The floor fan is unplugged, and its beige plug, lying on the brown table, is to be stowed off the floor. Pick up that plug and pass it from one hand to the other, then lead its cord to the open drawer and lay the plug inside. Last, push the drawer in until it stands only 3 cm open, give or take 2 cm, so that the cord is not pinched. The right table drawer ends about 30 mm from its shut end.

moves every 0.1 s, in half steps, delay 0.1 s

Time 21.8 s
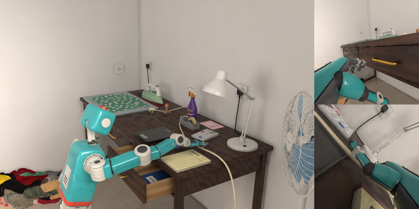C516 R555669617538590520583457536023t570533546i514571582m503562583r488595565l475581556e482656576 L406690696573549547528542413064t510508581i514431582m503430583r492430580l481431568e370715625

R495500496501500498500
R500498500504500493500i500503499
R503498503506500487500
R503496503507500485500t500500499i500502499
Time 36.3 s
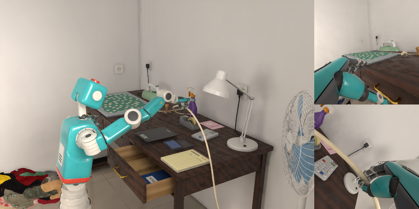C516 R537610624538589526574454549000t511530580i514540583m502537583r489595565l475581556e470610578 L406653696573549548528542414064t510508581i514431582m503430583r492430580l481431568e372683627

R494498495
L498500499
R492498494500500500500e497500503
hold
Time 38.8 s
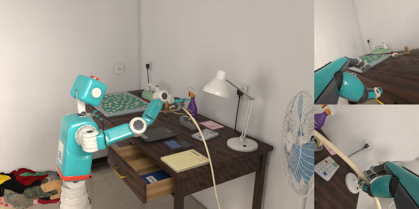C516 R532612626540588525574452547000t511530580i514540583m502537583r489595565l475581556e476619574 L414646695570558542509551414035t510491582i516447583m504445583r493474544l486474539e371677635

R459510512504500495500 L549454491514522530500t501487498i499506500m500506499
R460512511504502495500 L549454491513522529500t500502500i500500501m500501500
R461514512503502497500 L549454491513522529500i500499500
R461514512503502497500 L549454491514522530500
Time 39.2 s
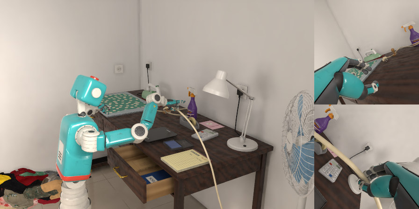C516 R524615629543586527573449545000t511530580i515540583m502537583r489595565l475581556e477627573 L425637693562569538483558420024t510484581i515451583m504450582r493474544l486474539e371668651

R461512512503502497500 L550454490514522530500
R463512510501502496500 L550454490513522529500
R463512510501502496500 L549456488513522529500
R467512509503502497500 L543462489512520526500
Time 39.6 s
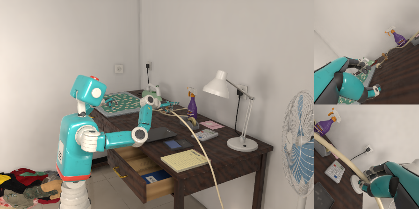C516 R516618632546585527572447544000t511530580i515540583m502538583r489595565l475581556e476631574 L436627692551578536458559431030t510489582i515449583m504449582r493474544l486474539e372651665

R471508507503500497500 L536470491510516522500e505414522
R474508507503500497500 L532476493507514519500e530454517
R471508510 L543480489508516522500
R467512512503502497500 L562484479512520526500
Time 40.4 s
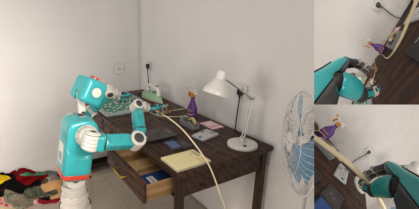C516 R503624637551581529570442541000t511530580i515539583m502538583r489595565l475581556e474638577 L460620685528588538421544456030t510489582i515449583m504449582r493474544l486474539e395634672

L582498467513522529500
L582498467514522530500
L582498467514522530500
L581500469513522529500
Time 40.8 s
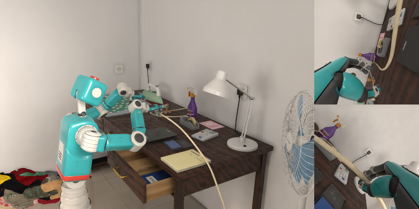C516 R503624638551581529570442540000t511530580i514539583m502538583r489595565l475581556e474639577 L478620679514589543407528474030t510489582i515449583m504449582r493474544l486474539e414628667

L581500469513522529500
L578500469513522529500
L550498477509514518500
L516500487503506505500
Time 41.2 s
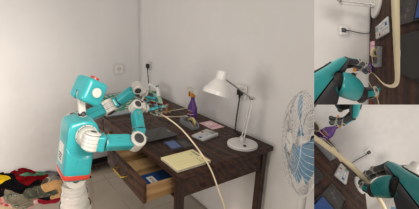C516 R503624637551581529570442540000t511530580i514539583m502538583r489595565l475581556e474639577 L495620673503587550401509491030t510489582i515449583m504449582r493474544l486474539e429618654

L497500497
hold
hold
hold
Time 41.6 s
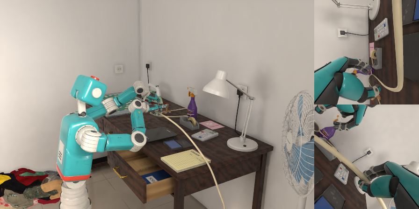C516 R503624637551581529570442540000t511530580i514539583m502538583r489595565l475581556e474639577 L496620672503586550401508492030t510489582i515449583m504449582r493474544l486474539e431616651

hold
hold
L485512493498488496500
L473524488496476492500e488524524
L470534486498474490500e488532524
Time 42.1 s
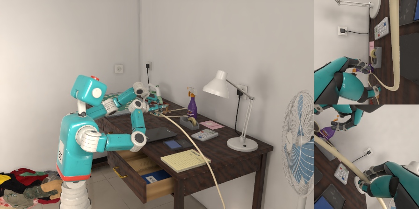C516 R503624637551581529570442540000t511530580i514539583m502538583r489595565l475581556e474639577 L495622671502587550401510486030t510489582i515449583m504449582r493474544l486474539e431618652

L476538485498478493500e493532515
L487536487498486496500
L495530493
L498518496
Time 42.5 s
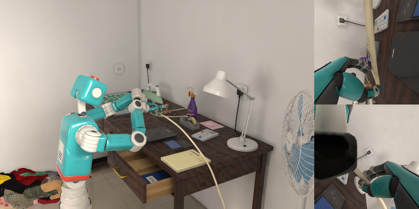C516 R503624637551581529570442540000t511530580i514539583m502538583r489595565l475581556e474639577 L491630669499587549405514473030t510489582i515449583m504449582r493474544l486474539e428624656

hold
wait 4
L494498498
hold
L494498498
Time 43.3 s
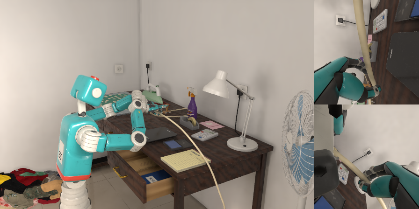C516 R503624637551581529570442540000t511530580i514539583m502538583r489595565l475581556e474639577 L491631669499587549405514473030t510489582i515449583m504449582r493474544l486474539e427626657

hold
hold
Lt500495500i500505500m500504500
hold
Li500505500m500504500
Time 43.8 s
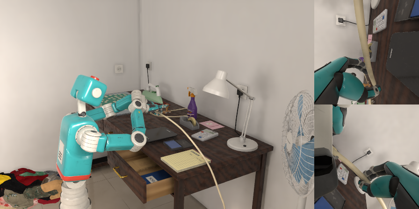C516 R503624637551581529570442540000t511530580i514539583m502538583r489595565l475581556e474639577 L491631669499587549405514473028t510488582i515450583m504450582r493474544l486474539e427626657

Lt500496500i500505500m500504500
Li500505500m500504500
Lt500497500i500505500m500504500
Lt500497500i500505500m500504500
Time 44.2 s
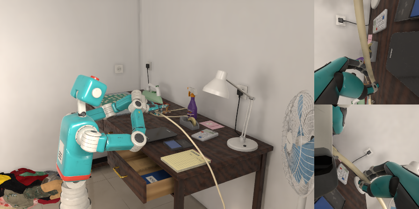C516 R503624637551581529570442540000t511530580i514539583m502538583r489595565l475581556e474639577 L491631669499587549405514473017t510483582i515457583m504456582r493474544l486474539e427626657

Lt500497500i500505500m500504500
Lt500496500i500506500m500504500
Lt500496500i500506500m500504500
Lt500496500i500507499m500504500
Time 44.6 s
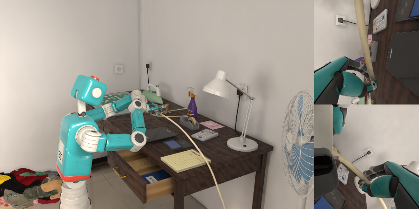C516 R503624637551581529570442540000t511530580i515539583m502538583r489595565l475581556e474639577 L491631669499587549405514473008t510480582i516463583m504460582r493474544l486474539e427626657

Lt500494500i500508498m500504500
Lt499492499i499505498m500504500
Lt499497499i498503499m500505500
Li497504499m500505500
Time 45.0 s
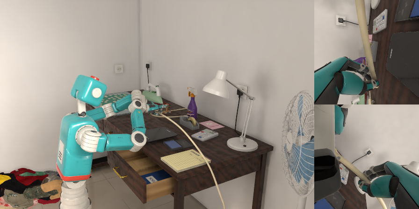C516 R503624637551581529570442540000t511530580i515539583m502538583r489595565l475581556e474639577 L491631669499587549405514473006t512480583i519464584m504465583r493474544l486474539e427626657

Lm500505500
Lt500486496i497508497m500503498
Lt503470487i495515493m499509493r500500499l501500499
Lt506460474i493522488m498515487r500500498l501500498
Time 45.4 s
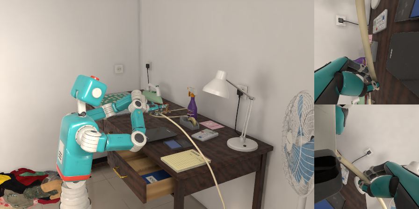C516 R503624638551581529570442540000t511530580i515539583m502538583r489595565l475581556e474639577 L491631669499587549405514473005t511482583i516465584m504469583r493474544l486474539e427626657

Lt506459468i492524485m498518485
Lt506459468r500500498
Li491524485m499504497r500500498l500500498
Lm500498503
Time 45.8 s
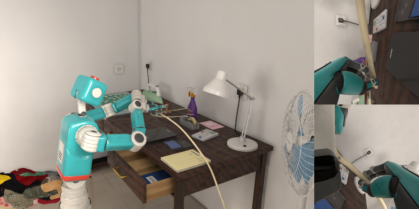C516 R503624637551581529570442540000t511530580i515539583m502538583r489595565l475581556e474639577 L491631669499587549405514473000t512478583i517463584m502484570r493474542l486474537e427626657

Lm500498504r500500498
Lm500500502l500500498
Lt505461470l500500499
Lt503469481i494518491m501492504
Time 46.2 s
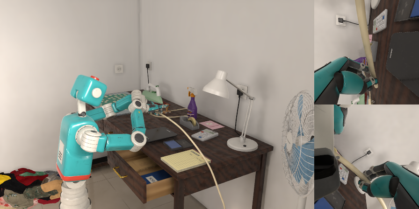C516 R503624637551581529570442540000t511530580i515539583m502538583r489595565l475581556e474639577 L491631669499587549405514473000t512477582i518463584m502483573r493474539l486474535e427626657

Lt499493497i498499499m502476509r500500501l501500502
Lt498513500i499486499m503466509r500499503l500499503
Lt498517500i499485498m501476505r500499503l500500504
Lt499518500i498487497m500478502l500500502
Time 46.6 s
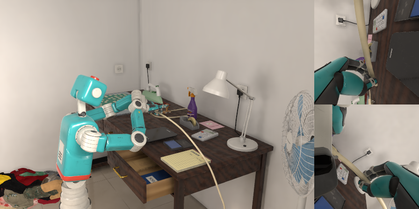C516 R503624637551581529570442540000t511530580i515539583m502538583r489595565l475581556e474638577 L491631669499587549405514473015t511480582i517452584m504461581r493474541l486474537e427626657

Lt499508500i498494498m499483501r500500501l500500501
Lt500502500i498498499m499485501r500500501l500500501
Li499503499m499487501r500500501
Li499506500m499488501r500500501
